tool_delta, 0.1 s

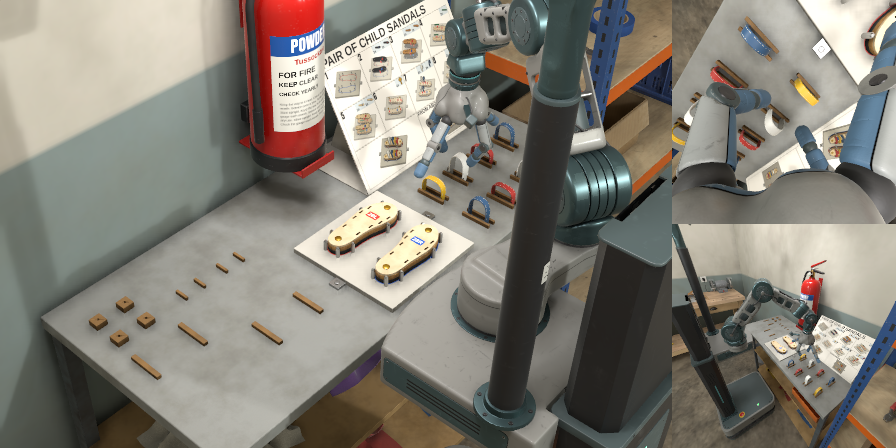R 247 1152 1635, 0 100 -1, -74 1 67, 50, tips 0 -35 158, 124 0 139, 0 35 157, -124 0 138. Base. Camera 1263, 0 63 77, 100 0 0

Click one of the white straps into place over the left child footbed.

R459522509499499500501t500500500i500500500m500500500r500500500 B500500500
